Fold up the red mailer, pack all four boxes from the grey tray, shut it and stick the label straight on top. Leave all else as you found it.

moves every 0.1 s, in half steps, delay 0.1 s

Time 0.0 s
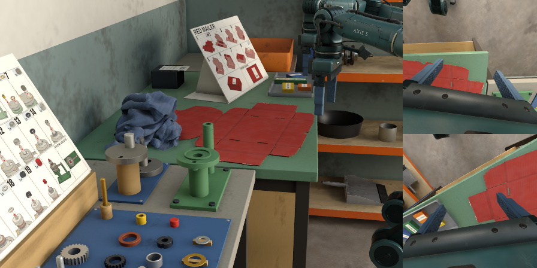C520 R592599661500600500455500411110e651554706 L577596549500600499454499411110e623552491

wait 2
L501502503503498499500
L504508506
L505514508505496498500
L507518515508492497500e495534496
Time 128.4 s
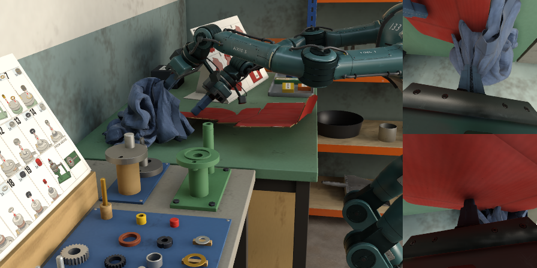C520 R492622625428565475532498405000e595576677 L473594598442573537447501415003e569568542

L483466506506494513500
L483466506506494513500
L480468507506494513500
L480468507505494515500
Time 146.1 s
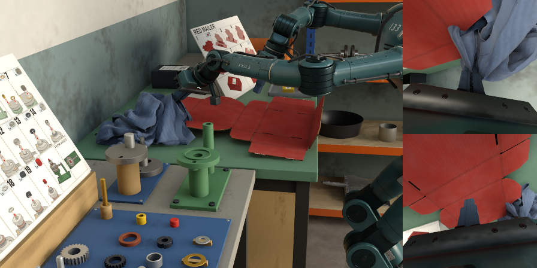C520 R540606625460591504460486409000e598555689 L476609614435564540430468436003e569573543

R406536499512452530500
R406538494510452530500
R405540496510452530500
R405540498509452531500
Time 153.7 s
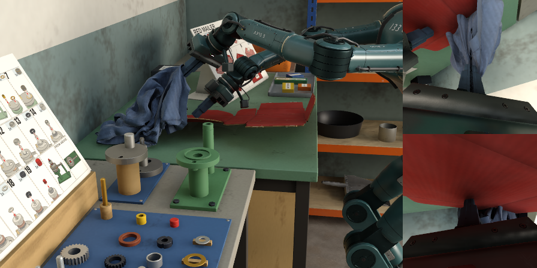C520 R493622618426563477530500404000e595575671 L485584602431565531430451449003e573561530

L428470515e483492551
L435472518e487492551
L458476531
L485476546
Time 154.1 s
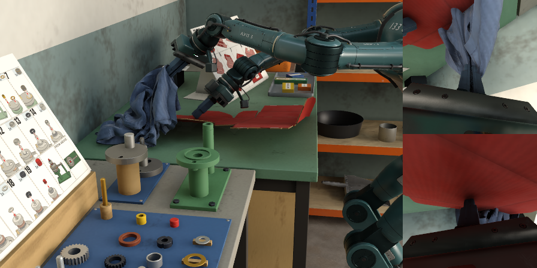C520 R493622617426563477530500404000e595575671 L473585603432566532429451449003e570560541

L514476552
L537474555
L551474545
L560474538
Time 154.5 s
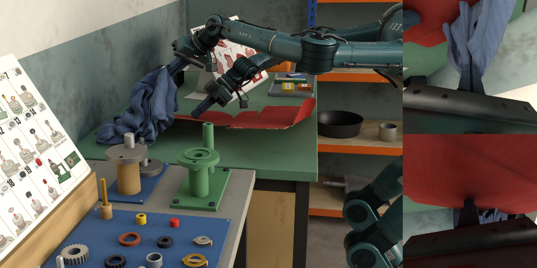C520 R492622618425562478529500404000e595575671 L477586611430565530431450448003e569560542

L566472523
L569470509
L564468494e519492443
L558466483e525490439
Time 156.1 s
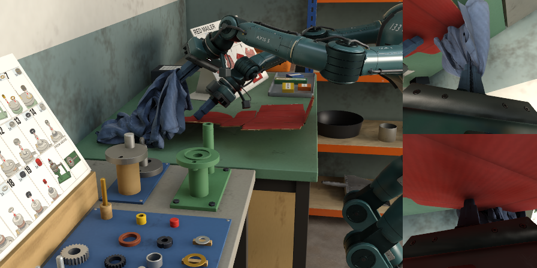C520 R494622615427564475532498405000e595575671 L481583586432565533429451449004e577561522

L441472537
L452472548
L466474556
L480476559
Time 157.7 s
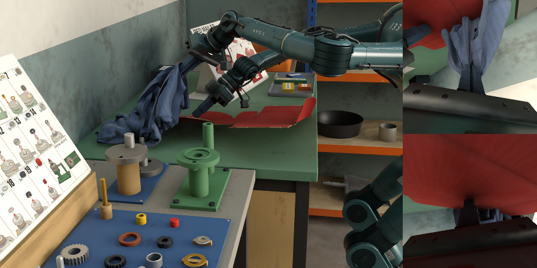C520 R493622616426563476531500405000e595575671 L484583601430565531430450448003e573558530

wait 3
R521558508 L506474517
R530558518 L512480526
R531556527 L515484529
R529554530 L515488529
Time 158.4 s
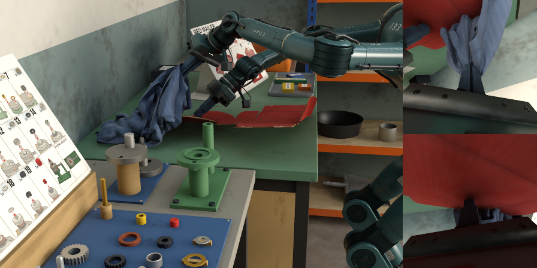C520 R495622617426563475531499405000e595574675 L485583602430564531431450448003e573559530

R528552528 L513490528
R528550528 L513492528
R528548528 L513494526
R528546528 L513496526e499500502
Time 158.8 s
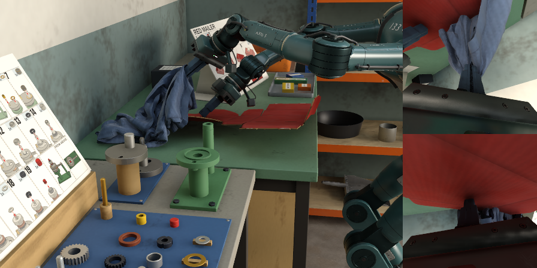C520 R499623622427563475531499405000e596573683 L488585607430564532431450448003e573560531

R528542528 L512498526e499498504
R526538527 L510500525e499500504
R519538518 L497508518503500503500e497504507
L484518509e493512512
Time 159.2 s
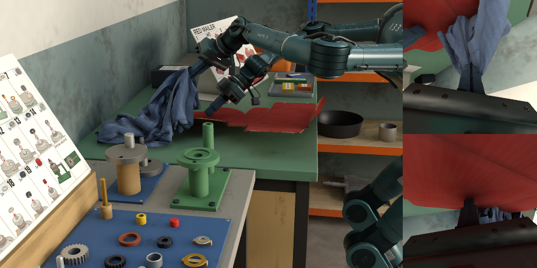C520 R503624628427564476530499405000e597572691 L490588611430563533431450448003e572560532

L474524505503498503500e496514511
R508526501 L475526503e496512511
R509516504 L475530503e496516511
R508502501 L475528503501498503500e494514515
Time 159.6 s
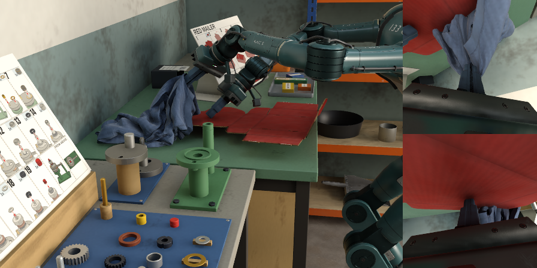C520 R504626629428566477530499405000e598573691 L485594613429562533432450447003e571563536

R508496501 L477534500e494514517
R508490501 L477538500
R506484502 L477536500500498500500
R504480501 L478534500
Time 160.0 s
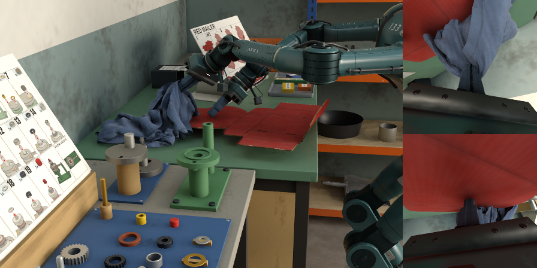C520 R506625629429567477530499405000e598571692 L481600613428561533433449446003e570566539

R504480501 L487528501500498500500
R511480500499504497540 L494516500
R537468488493528485500
R565456475486554469500
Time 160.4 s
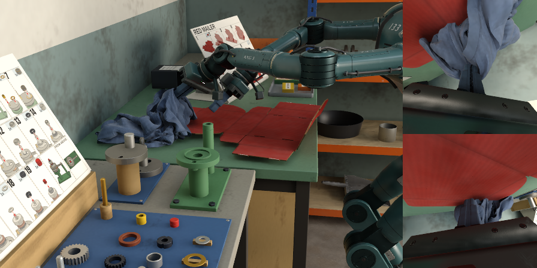C520 R507620629430567478529499404001e598569693 L477605613428561532433450445003e569568541

R579450466483566461500
R581452467481568459500
R580454468481570461500
R583458467480570462500
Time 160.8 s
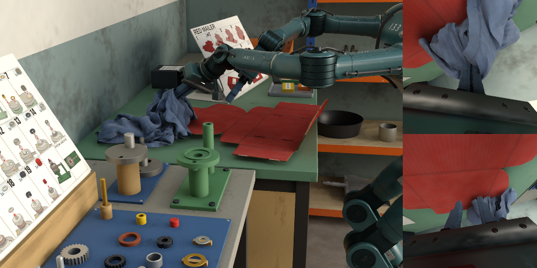C520 R522610623444583497484486402037e596560686 L478605613428561532433450445003e569568542

R584468464477570466500
R583478461473570469500
R584490459472570472500
R585498455471572476500
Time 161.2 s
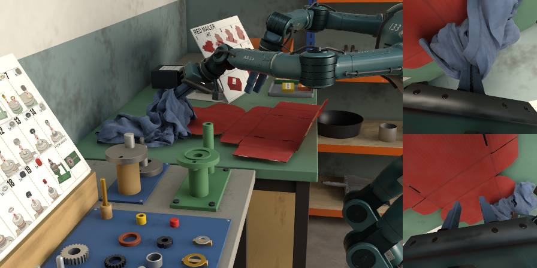C520 R540603616468595505434481427040e596556678 L478605613428561532433450445003e569568542

R583506455469572480500
R583508455468574482500
R583506455467574481500
R583506455467574481500
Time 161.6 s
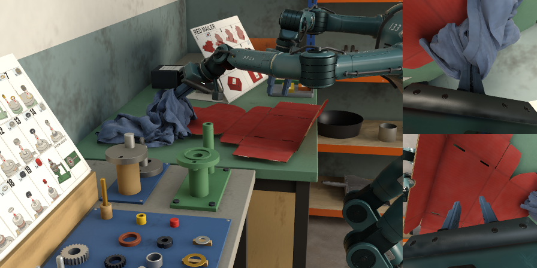C520 R558603607484599496404483476040e595559678 L478605613428561532433450445003e569568541

R581508456469572480500
R578508459471568480500
R549504473481544488500
R517500489
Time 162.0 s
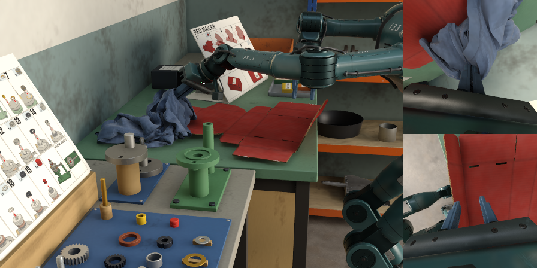C520 R576605597491598480405498530040e595565681 L478605613428561532433450445003e569568541

R501500498
hold
hold
R495508462498500499504
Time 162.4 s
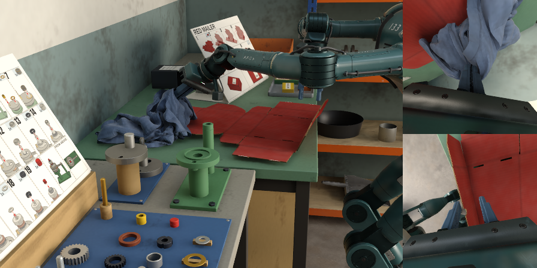C520 R578605596491597477407500537040e595566681 L478605613428561532433450445003e569568541

R490520426
R488532418499498502500
R488540436
R487552461
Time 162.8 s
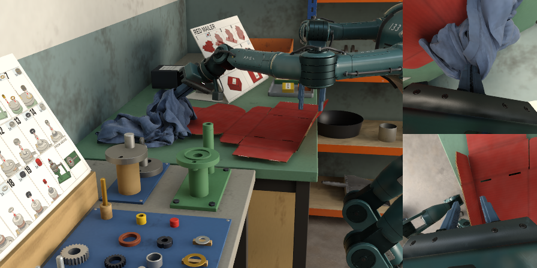C520 R576610582491597477407500536044e595567670 L478605613428561532433450445003e569568541

R487562482
R489558494
R491550495
R493544495
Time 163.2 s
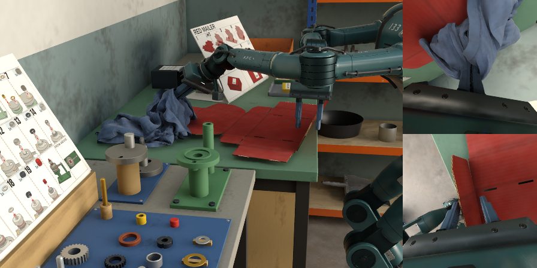C520 R574623578491597476407500536044e595574664 L478605613428561532433450445003e569568542

R493542497498500499460
R494526500498500499460
R495510502500500500460
R495502502
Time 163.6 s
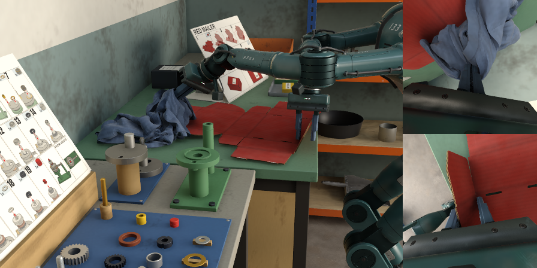C520 R572629578491597476407501536022e596577664 L478605613428561532433450445003e569568541

R495502502
R496502500
R496502500
R496502500
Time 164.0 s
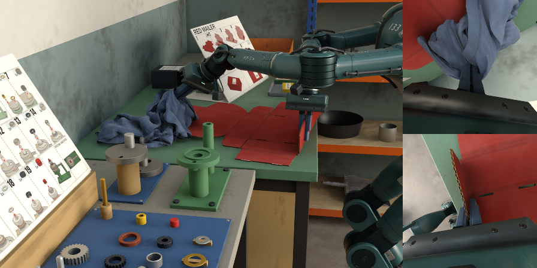C520 R571629578491597476407500536003e596577664 L478605613428561532433450445003e569568541

R495504502
R495504502
R495504502
hold
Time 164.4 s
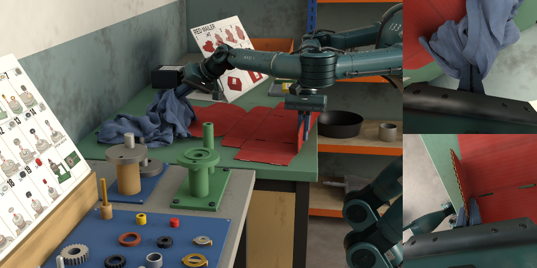C520 R571629578491597476407501536003e596577664 L478605613428561532433450445003e569568541

L500500500
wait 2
R504504506 L488492504489506507500
R513504511500498500500 L479482509478512513500
R518504513500496500500 L475478514472516517500
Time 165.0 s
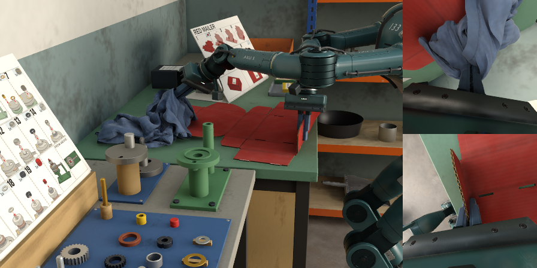C520 R571629579491597476407500536003e595577665 L477605613427561531433447448003e569568542

R519504512500496500500 L474478512472516517500
R519504512498496499500 L474478512474514518500
R519504512499496497500 L475476514474514518500
R520502510499496497500 L474476512474516518500
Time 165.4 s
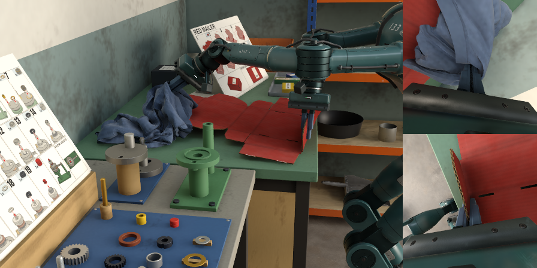C520 R574629581491597476406499533003e595577668 L472600616424559527435431468003e568565549

R522502510499496497500 L472476511474516518500
R524502509499496497500 L472476513474516518500
R525502507 L474476513477514517500
L480480507486510514500
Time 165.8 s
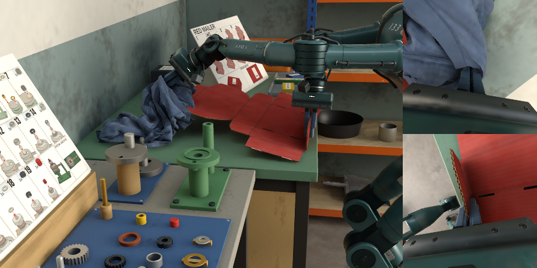C520 R577629584490597476405498531003e595577672 L467596618421556525441420491004e567563556

R521504495498498493500
hold
hold
hold
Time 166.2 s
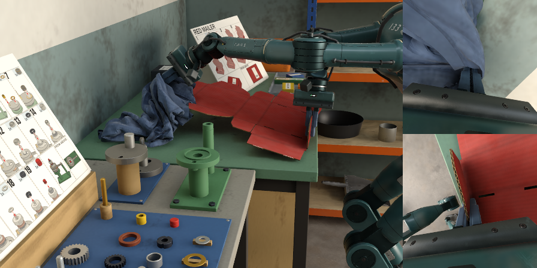C520 R577629585489596476405497531003e595576673 L465595619420555525444417500003e567563558

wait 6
R523504491 L489490502
R530504490 L484490503
R535504487 L483490504
R537506486 L483488504
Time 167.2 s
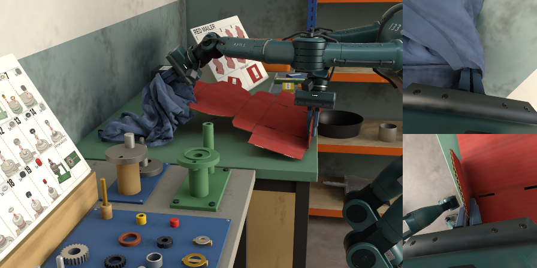C520 R578628585488596476405496531003e595576673 L465595619420555524443418500003e567563558

R540506485 L481486504
R544508485 L479484505
R547508484 L477482504
R549508482 L477480504
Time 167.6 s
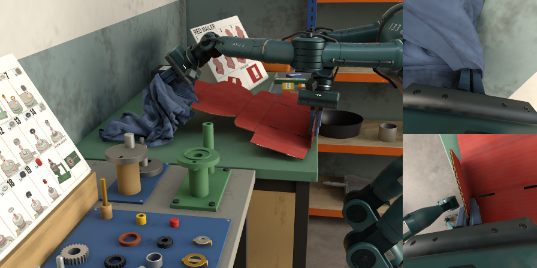C520 R580628585486596477405494532003e595576672 L465596620421557524442419500004e567563560

R548510482 L475480503
hold
L477480504
hold
hold
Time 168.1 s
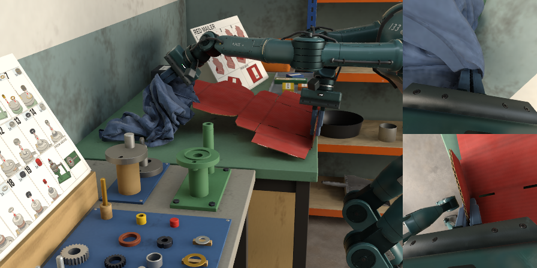C520 R581628584485596477406493532003e595575672 L464596620422558524441419501004e567563561

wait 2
R549512482
R555512480 L474478505
R560512478
R562512477 L472476506
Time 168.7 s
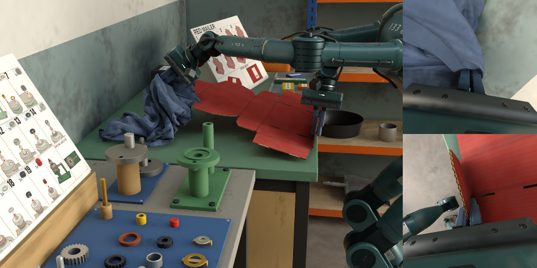C520 R582628584484596477406492532004e595575672 L464596620422558524440420501004e567563561

R564512477
R565512475
R562512477
L468474505
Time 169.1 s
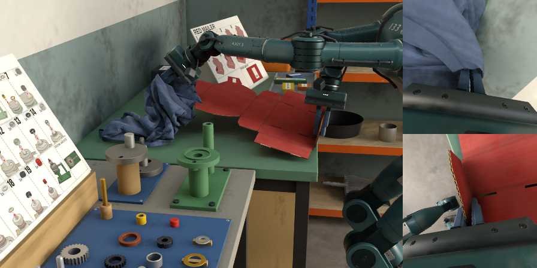C520 R584627583483596478406491533010e595575671 L465596620423559524439421501005e567563562

hold
R555514480
hold
hold
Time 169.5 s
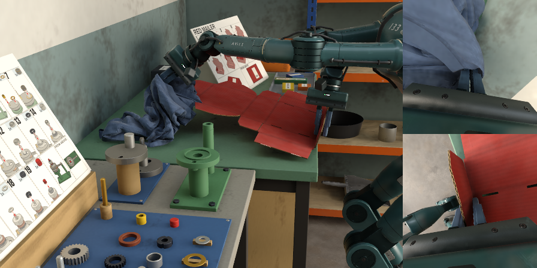C520 R585628583483596478406491532013e595575671 L464596620423559524440420501005e567563562

hold
hold
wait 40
Le500492517
hold
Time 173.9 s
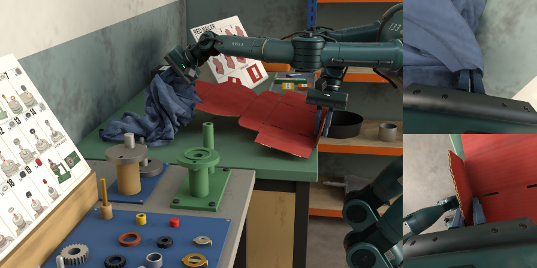C520 R585628583483596478406491532013e595575671 L464596620423559524440420501005e567563562

Le503486516
R545512483 L473478503
R528512489 L483480500
R508512495 L491484496
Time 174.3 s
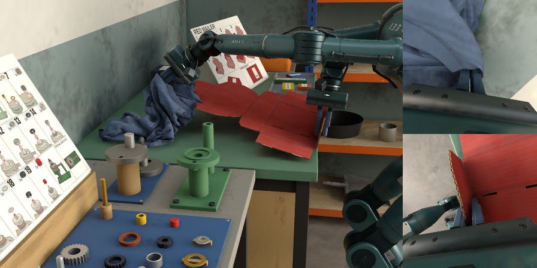C520 R584628583484596478406492532009e595575671 L465596620422558524440420501005e568560562

R494510498 L496488494506498513500
R485508499 L497494492507496509500
R481506493 L484502479516486504500
R479504483497500490500 L473512464524476498500
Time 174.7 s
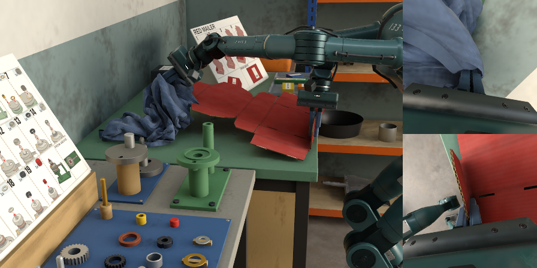C520 R578629584489597476405497531003e595576671 L465596617419554523444418494003e568559557

R476504478498502493500 L465516457529472496500
R478502479497504497500 L465518457529472496500
R483500483 L473524464527474495500
R489500485 L480534473525478497500
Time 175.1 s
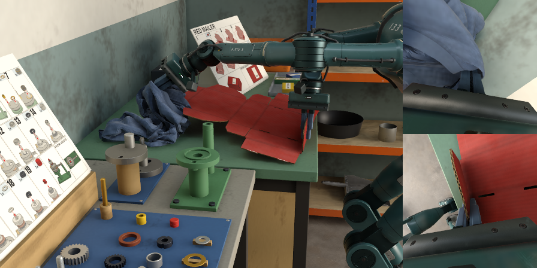C520 R573629581491597476405499532003e595576667 L460599610417553519444423471003e567563557

R495500490 L485544484522482498500
L490550492518486498500
L495552496517488500500
L497548497517490500500
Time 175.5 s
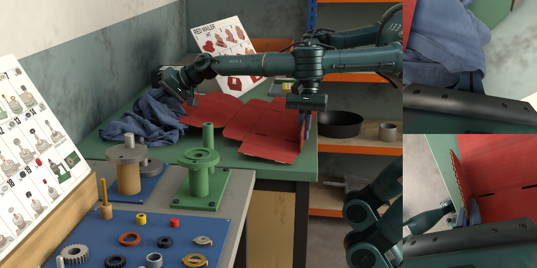C520 R572629579491597476405499532003e595576665 L458610607416552517447430452003e567570559

L499532497511492500500
hold
hold
R501502498498502499500 L499504497
